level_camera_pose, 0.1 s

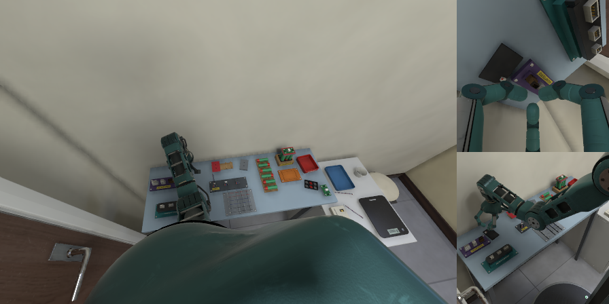R -256 736 379, -42 89 -19, -79 -46 -40, 19, tips 0 -17 136, 15 9 136, -15 9 137. Base. Head -35 55. Camera 824, 0 82 57, 100 0 0
R436684345458589481421454460019t500500500i500500500m500500500 B500500500 E500500

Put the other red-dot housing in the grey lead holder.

R436685347468594485422465448018
